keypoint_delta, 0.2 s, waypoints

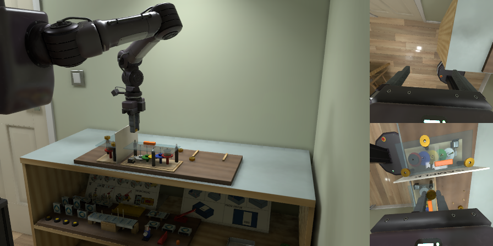R -205 348 1232, 0 100 0, 32 0 95, 24. L -800 207 1456, 0 100 0, 95 0 -32, 110. Base. Camera 497, 0 25 97, 100 0 0

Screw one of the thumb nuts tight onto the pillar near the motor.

R501521499507499523492499478 L500500500500500500500500500 B500500500
